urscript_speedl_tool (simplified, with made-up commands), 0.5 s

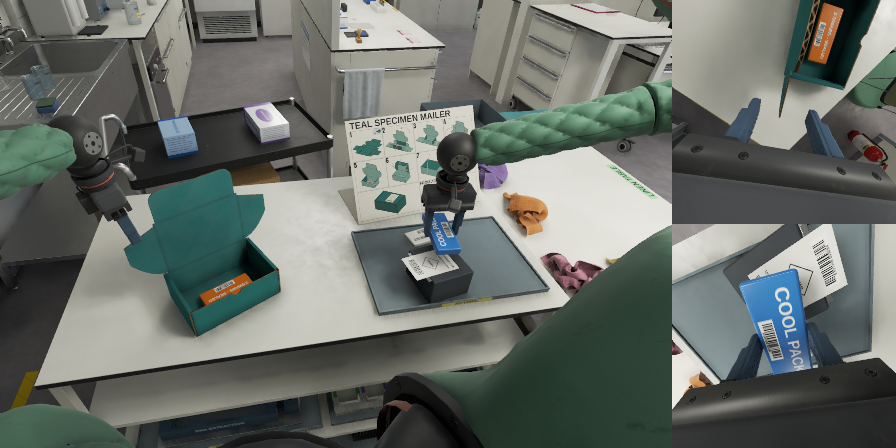R 264 634 776, 0 100 0, -100 0 -9, 58. L -411 543 655, 12 99 9, 62 0 -78, 60. Base. Camera 774, 1 62 78, 100 -2 0

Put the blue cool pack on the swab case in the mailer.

right: speedl(in_tool([0.000, 0.299, -0.002, 0.01, 0.01, 0.76]), a=5)
right: rq_move(131)
left: speedl(in_tool([-0.002, 0.003, -0.002, 0.00, 0.00, 0.00]), a=5)
left: rq_move(117)
set_base([0.000, 0.000, 0.000])
